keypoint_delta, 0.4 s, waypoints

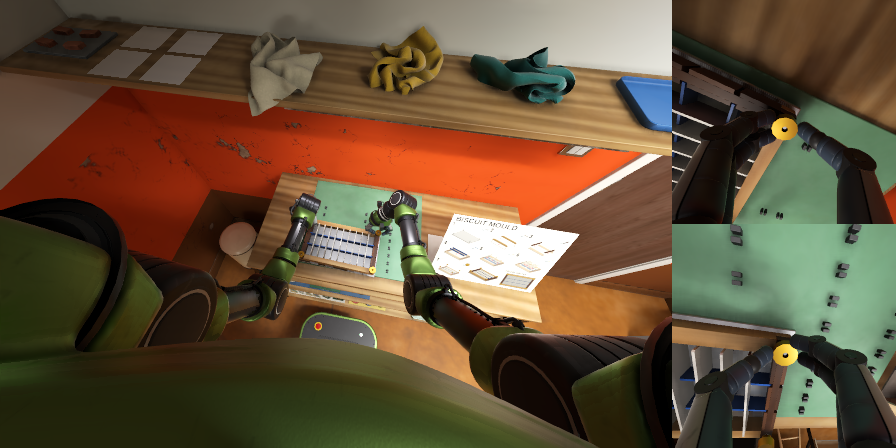R 188 904 430, 9 100 0, 99 -9 5, 21, tips 0 -20 145, 12 15 145, -12 22 147. L -108 908 496, 1 100 -1, -14 1 99, 22, tips 0 23 145, 12 -18 147, -12 -15 146. Base. Camera 1789, 0 89 46, 100 0 0

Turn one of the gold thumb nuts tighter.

R499500500489500500512498501t500495501i500510501m500503500 L500500500497500513501500488t500503501i500492499m500489500 B500500500
